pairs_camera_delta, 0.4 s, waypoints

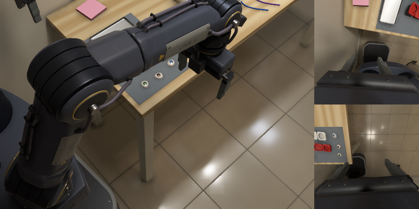R 107 -62 816, -2 50 86, 73 60 -34, 110. L -353 -258 927, -2 50 87, 72 60 -33, 66. Camera 866, 2 -50 -86

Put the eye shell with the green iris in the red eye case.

R: position x=-1 y=+0 z=-1 rotation rx=+0.0 ry=+0.1 rz=-0.1 | L: position x=-1 y=+0 z=+0 rotation rx=+0.0 ry=-0.1 rz=+0.0 grip=-28
